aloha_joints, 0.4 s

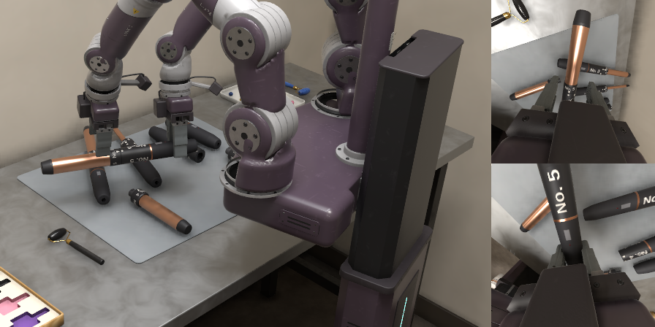R joints -27 9 53 83 15 40 -35, 352 0 962, -15 11 -98, 75 -63 -18, 34. L joints -1 9 37 101 26 23 28, 451 142 1012, 21 -18 -96, 74 -61 28, 56. Torso joints 765. Base. Camera -497 1322 1814, 40 -78 -49, -87 -49 7
[-0.022, 0.151, 0.639, 1.757, 0.454, 0.409, 0.496, 0.59, -0.470, 0.159, 0.932, 1.457, 0.259, 0.694, -0.612, 0.36, 0.765, 0.000, 0.000, 0.000]

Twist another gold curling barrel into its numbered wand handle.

[-0.025, 0.174, 0.593, 1.755, 0.361, 0.448, 0.587, 0.59, -0.391, 0.199, 0.933, 1.414, 0.107, 0.664, -0.861, 0.00, 0.765, 0.000, 0.000, 0.000]
